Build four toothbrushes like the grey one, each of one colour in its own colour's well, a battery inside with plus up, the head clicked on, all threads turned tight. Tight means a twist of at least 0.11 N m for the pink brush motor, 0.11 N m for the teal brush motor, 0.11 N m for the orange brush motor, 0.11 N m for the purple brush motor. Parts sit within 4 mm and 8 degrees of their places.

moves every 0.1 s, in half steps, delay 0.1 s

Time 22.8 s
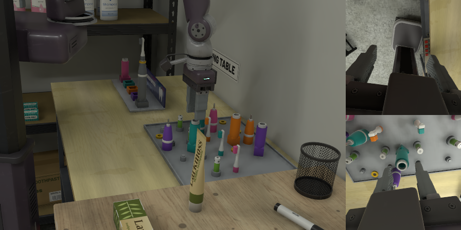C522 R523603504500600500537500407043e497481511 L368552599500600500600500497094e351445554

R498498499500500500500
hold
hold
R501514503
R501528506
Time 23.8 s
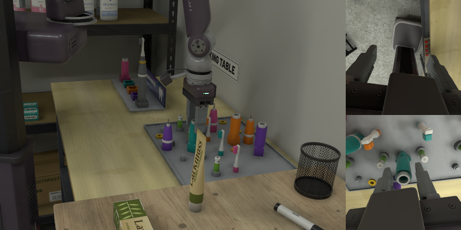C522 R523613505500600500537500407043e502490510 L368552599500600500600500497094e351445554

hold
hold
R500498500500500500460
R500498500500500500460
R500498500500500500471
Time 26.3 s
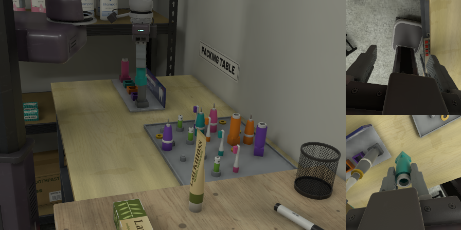C522 R480585560501600500504500400028e468460551 L368552599500600500600500497094e351445554

R450480601501514503500e450494542
R455480604503514502500e460498541
R464480605503512502500e470502540
R471480605502512504500e477506540
R481482609501514503500e485512543
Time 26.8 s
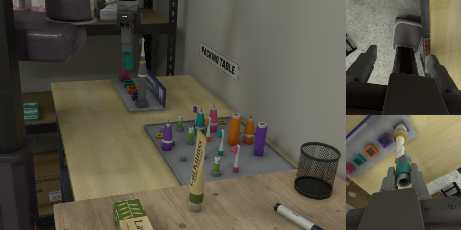C522 R468580586501600499491499400028e456459563 L368552599500600500600500497094e352445554

R488482608502514501500e491516544
R494482607502512501500e495520544
R498482608502512501500e499524547
R499494606502514501500e501536555
R500512597503514499500e504546557
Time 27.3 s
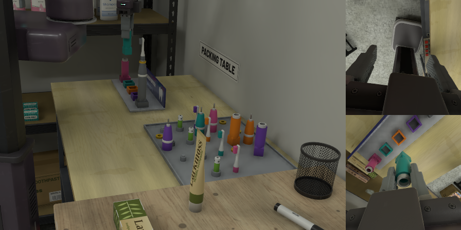C522 R466576615500600499480499402028e453464575 L368552599500600500600500497094e352445554

R499550566503514499500e506558554
R500586531503514499500e511568550
R499604509503514499500e513574544 Le498500499
R500602500503512499500
R499584497503510499500
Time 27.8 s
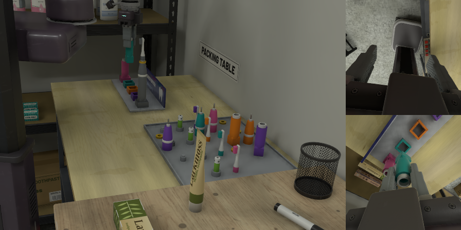C522 R466591630500600499467499406028e455479589 L368552599500600500600500497094e351445554

R498560496
R498530496
R499508497500502500500
hold
hold
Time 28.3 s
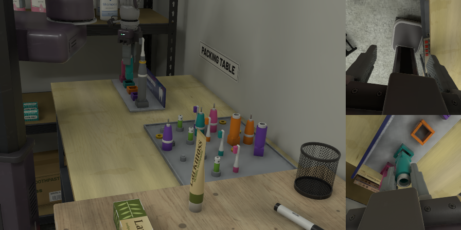C522 R466605630500600500463500407028e456489593 L368552599500600500600500497094e351445554

R497504498500498500500
R495510497
R497514498
R498516499
R499520497
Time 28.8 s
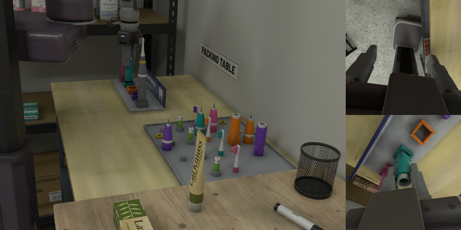C522 R465607630500600500463500407028e456491594 L368552599500600500600500497094e351445554

R499522497
R499522497
R498516499
R498508499
hold
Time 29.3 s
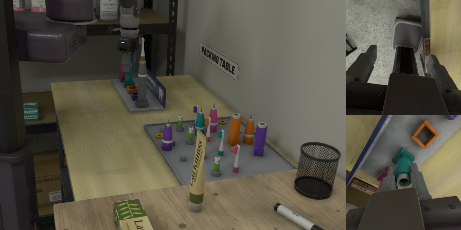C522 R465613630500600499463499407028e456496596 L368552599500600500600500497094e351445554

hold
R499502497
R499504497
hold
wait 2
R499504497500500500515
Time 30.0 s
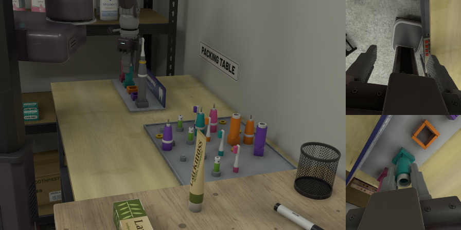C522 R465613630500600500463500407028e456496596 L368552599500600500600500497094e351445554

hold
hold
hold
R498484496502498501500
R497462498502496501500
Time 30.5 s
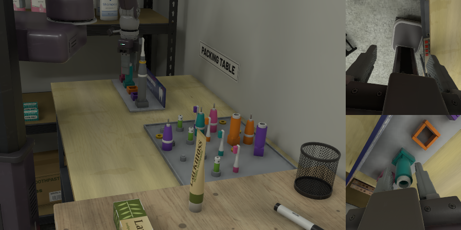C522 R465614630500600499463500407043e456496596 L368552599500600500600500497094e351445554

R499434497500492500500
R504408493500488500500
R516398479500484500500
R529404462498480499500
R545426441498480499500
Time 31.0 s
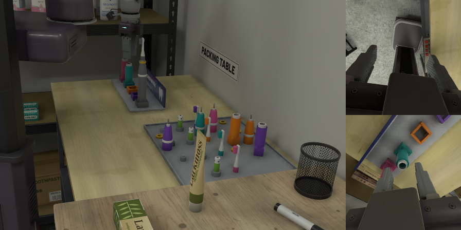C522 R466598629500600501470501405043e456481589 L368552599500600500600500497094e351445554

R558456423498480499500
R566480414498482499500
R571498410498484499500
R571508410498486499500
R569510409498486499500
